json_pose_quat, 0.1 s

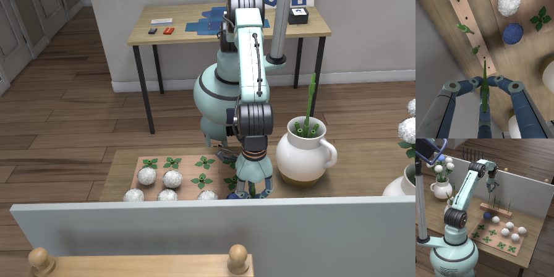R 597 -174 224, -1 1 -100, -32 95 1, 7, tips 0 -12 146, 11 7 146, -9 5 145. Base. Camera 1179 -424 930, -76 18 -63, 28 96 -6
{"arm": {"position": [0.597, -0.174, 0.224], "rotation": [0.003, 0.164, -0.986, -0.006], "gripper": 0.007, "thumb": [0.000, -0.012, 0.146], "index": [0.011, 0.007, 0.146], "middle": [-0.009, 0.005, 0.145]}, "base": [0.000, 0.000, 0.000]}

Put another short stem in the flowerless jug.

{"arm": {"position": [0.587, -0.153, 0.238], "rotation": [0.007, 0.164, -0.986, 0.007], "gripper": 0.000, "thumb": [0.000, 0.004, 0.137], "index": [-0.009, -0.008, 0.131], "middle": [0.009, -0.006, 0.132]}}
